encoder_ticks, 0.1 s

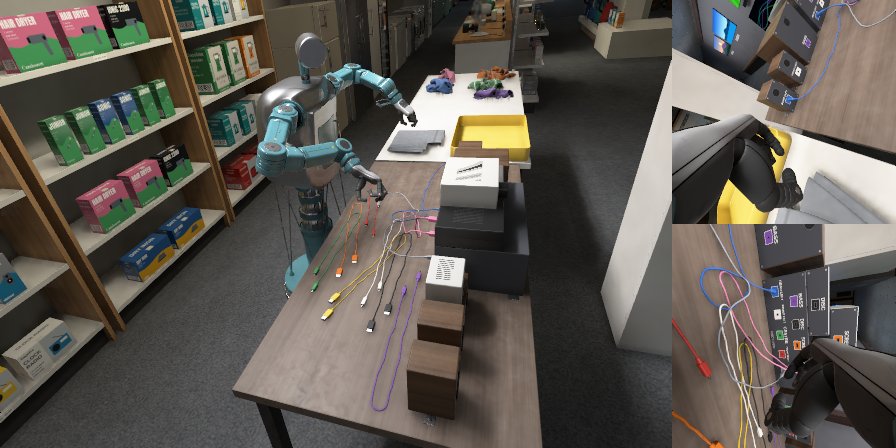R joints 79 78 -93 138 19 -83 45, 431 -391 148, 13 -62 -78, 98 20 0, 15, tips 17 26 106, 17 68 107, 6 43 75. L joints 65 91 -68 131 56 -51 20, 428 370 164, 12 24 -96, -89 45 0, 13, tips 17 -28 106, 17 -67 108, 6 -44 74. Torso joints 301. Base. Camera 799 -1560 830, -34 78 -52, 94 33 -12
2946,2935,993,3613,2268,1104,2563,15,17,26,106,17,68,107,6,43,75,2789,3079,1279,3544,2688,1466,2280,13,17,-28,106,17,-67,108,6,-44,74,301,0,0,2048

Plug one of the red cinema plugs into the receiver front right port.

2945,2939,993,3611,2268,1109,2562,15,17,26,106,17,68,107,6,43,75,2790,3077,1280,3546,2685,1460,2283,12,17,-27,106,17,-67,108,6,-44,74,301,-3,18,2048
